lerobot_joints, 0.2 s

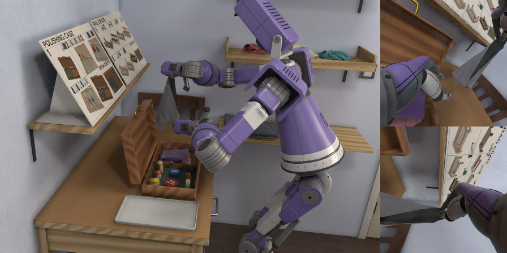R joints 92 13 -68 99 -11 -111 13, 598 -91 348, 37 -81 -46, 93 28 26, 0, tips 15 40 124, 16 54 125, 7 45 63, -10 43 56. L joints 57 51 -71 126 -16 -44 146, 469 23 155, 34 -84 -43, -93 -37 0, 23, tips 15 -20 124, 15 -74 125, 6 -43 74, -10 -40 66. Torso joints 463. Base. Camera -147 1474 826, 34 -85 -39, -92 -39 5
{"right_j1.pos": 92.5, "right_j2.pos": 12.8, "right_j3.pos": -67.9, "right_j4.pos": 98.8, "right_j5.pos": -11.3, "right_j6.pos": -111.2, "right_j7.pos": 13.2, "right_grip.pos": 0, "right_thumb_x.pos": 15.3, "right_thumb_y.pos": 40.1, "right_thumb_z.pos": 124.0, "right_index_x.pos": 16.5, "right_index_y.pos": 53.6, "right_index_z.pos": 125.1, "right_middle_x.pos": 6.7, "right_middle_y.pos": 44.9, "right_middle_z.pos": 62.7, "right_ring_x.pos": -10.0, "right_ring_y.pos": 43.1, "right_ring_z.pos": 55.5, "left_j1.pos": 56.5, "left_j2.pos": 50.5, "left_j3.pos": -71.2, "left_j4.pos": 125.6, "left_j5.pos": -15.5, "left_j6.pos": -44.4, "left_j7.pos": 146.0, "left_grip.pos": 24, "left_thumb_x.pos": 14.8, "left_thumb_y.pos": -20.3, "left_thumb_z.pos": 124.3, "left_index_x.pos": 15.3, "left_index_y.pos": -73.7, "left_index_z.pos": 125.3, "left_middle_x.pos": 6.5, "left_middle_y.pos": -43.4, "left_middle_z.pos": 74.2, "left_ring_x.pos": -10.0, "left_ring_y.pos": -40.3, "left_ring_z.pos": 65.8, "t1.pos": 463.4, "forward.pos": 0.0, "left.pos": 0.0, "turn_left.pos": 0.0}

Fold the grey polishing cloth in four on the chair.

{"right_j1.pos": 92.5, "right_j2.pos": 12.8, "right_j3.pos": -67.9, "right_j4.pos": 98.8, "right_j5.pos": -11.3, "right_j6.pos": -111.3, "right_j7.pos": 13.2, "right_grip.pos": 0, "right_thumb_x.pos": 16.2, "right_thumb_y.pos": 47.5, "right_thumb_z.pos": 120.9, "right_index_x.pos": 18.4, "right_index_y.pos": 45.3, "right_index_z.pos": 122.0, "right_middle_x.pos": 6.6, "right_middle_y.pos": 44.1, "right_middle_z.pos": 63.3, "right_ring_x.pos": -10.0, "right_ring_y.pos": 42.5, "right_ring_z.pos": 55.9, "left_j1.pos": 56.5, "left_j2.pos": 50.5, "left_j3.pos": -71.2, "left_j4.pos": 125.6, "left_j5.pos": -15.5, "left_j6.pos": -44.4, "left_j7.pos": 146.0, "left_grip.pos": 24, "left_thumb_x.pos": 14.7, "left_thumb_y.pos": -20.4, "left_thumb_z.pos": 124.3, "left_index_x.pos": 15.2, "left_index_y.pos": -73.5, "left_index_z.pos": 125.3, "left_middle_x.pos": 6.4, "left_middle_y.pos": -43.6, "left_middle_z.pos": 74.0, "left_ring_x.pos": -10.0, "left_ring_y.pos": -40.3, "left_ring_z.pos": 65.4, "t1.pos": 463.4, "forward.pos": 0.0, "left.pos": -0.1, "turn_left.pos": 0.0}
